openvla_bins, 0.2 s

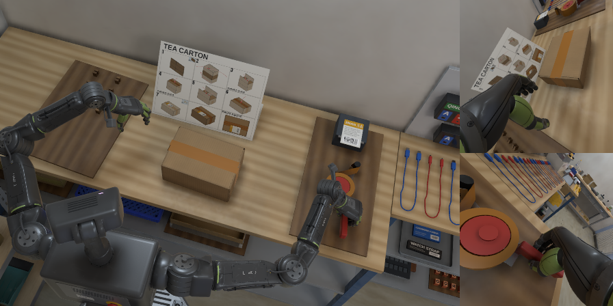R 409 219 1700, -7 52 85, 99 12 1, 17, tips 15 31 124, 21 64 125, 4 62 125, -13 61 121, -27 61 109. L -328 -96 1629, -8 52 85, -90 33 -29, 72, tips 15 -3 125, 21 -90 126, 4 -90 125, -12 -91 121, -27 -93 108. Base. Camera 1582, 7 -52 -85

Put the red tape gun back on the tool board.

129 117 111 128 128 128 50 129 120 130 128 133 129 128 132 129 128 131 128 128 130 128 128 128 128 128 128 128 192 128 128 128 128 128 128 128 128 128 128 128 128 128 128 128 128 128 128
